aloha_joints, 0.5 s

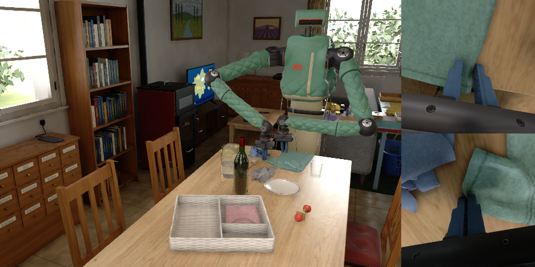R joints 76 36 -118 107 65 -59 -95, 621 -124 15, 0 1 -100, 8 100 1, 2. L joints 42 25 -92 118 41 -97 88, 419 -38 14, 0 10 -99, -8 -99 -10, 17. Torso joints 841. Base. Camera 2613 394 811, -86 -42 -30, -44 90 0
[0.741, 0.445, -1.603, 2.055, 0.722, -1.685, 1.534, 0.15, 1.328, 0.632, -2.066, 1.868, 1.130, -1.036, -1.649, 0.02, 0.841, 0.000, 0.000, 0.000]

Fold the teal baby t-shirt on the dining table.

[0.740, 0.455, -1.602, 2.058, 0.721, -1.679, 1.529, 0.08, 1.327, 0.631, -2.067, 1.867, 1.130, -1.036, -1.650, 0.00, 0.840, 0.000, 0.000, 0.000]
